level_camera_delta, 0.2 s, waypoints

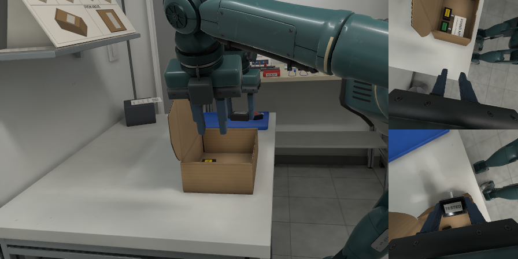R 105 274 950, 7 98 20, 92 1 -38, 49. L 16 186 584, 8 92 37, 98 0 -21, 26. Base. Camera 387, -2 31 95, 100 8 0

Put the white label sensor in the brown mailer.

R484502452500488500490 L500500500 B500500500
